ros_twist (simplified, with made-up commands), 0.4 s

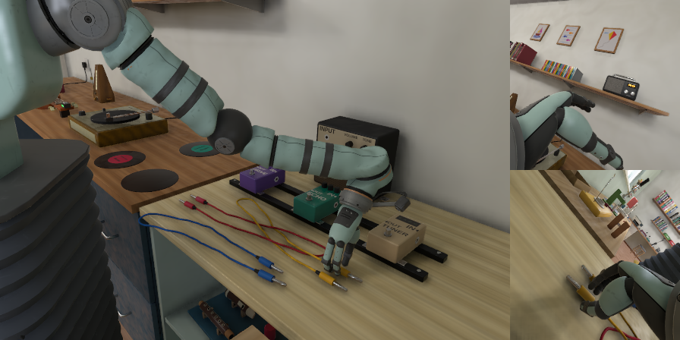R -31 -665 778, 0 1 -100, -70 71 0, 22, tips 13 22 105, 18 56 106, 3 57 105. L 484 69 1176, 12 -98 -14, -91 -5 -41, 81, tips 13 10 103, 18 -89 104, 3 -89 105. Camera -629 -482 1234, 92 -2 -39, -2 -100 0

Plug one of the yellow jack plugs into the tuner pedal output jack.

right_twist: {linear: {x: 0.000, y: 0.002, z: -0.018}, angular: {x: -0.01, y: 0.01, z: 0.00}}
right_gripper: {position: 0.022}
right_thumb: {thumb_x: 0.000, thumb_y: 0.000, thumb_z: 0.000}
right_index: {index_x: 0.000, index_y: 0.000, index_z: 0.000}
right_middle: {middle_x: 0.000, middle_y: 0.000, middle_z: 0.000}
left_twist: {linear: {x: 0.000, y: 0.002, z: -0.001}, angular: {x: 0.00, y: 0.00, z: 0.00}}
left_gripper: {position: 0.081}
left_thumb: {thumb_x: 0.000, thumb_y: 0.000, thumb_z: 0.000}
left_index: {index_x: 0.000, index_y: 0.000, index_z: 0.000}
left_middle: {middle_x: 0.000, middle_y: 0.000, middle_z: 0.000}
